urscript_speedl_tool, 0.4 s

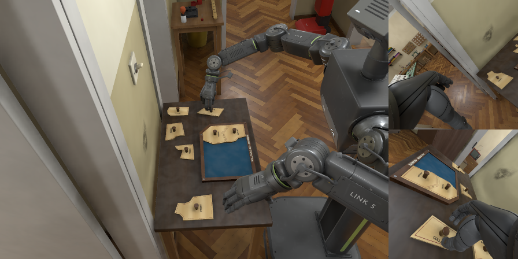R 18 962 1052, 0 100 0, -38 0 -92, 34, tips 13 16 105, 20 63 105, 5 63 105, -8 34 55, -18 33 50. L 87 631 355, 0 100 0, 100 0 -5, 81, tips 13 10 103, 18 -89 104, 3 -90 105, -11 -90 102, -24 -88 86. Base. Camera 1806, -5 73 68, 100 6 0

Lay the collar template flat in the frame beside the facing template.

speedl(in_tool([0.001, 0.001, 0.016, 0.00, 0.00, 0.00]), a=5) # right
rq_move(161) # right
set_thumb([0.000, 0.011, 0.001]) # right
set_index([0.002, -0.009, 0.001]) # right
set_middle([0.000, -0.006, 0.000]) # right
set_ring([0.000, 0.000, 0.000]) # right
set_little([0.000, 0.000, 0.000]) # right
speedl(in_tool([0.000, 0.000, 0.000, 0.00, 0.00, 0.00]), a=5) # left
rq_move(0) # left
set_thumb([0.000, 0.000, 0.000]) # left
set_index([0.000, 0.000, 0.000]) # left
set_middle([0.000, 0.000, 0.000]) # left
set_ring([0.000, 0.000, 0.000]) # left
set_little([0.000, 0.000, 0.000]) # left
set_base([0.000, 0.000, 0.000])
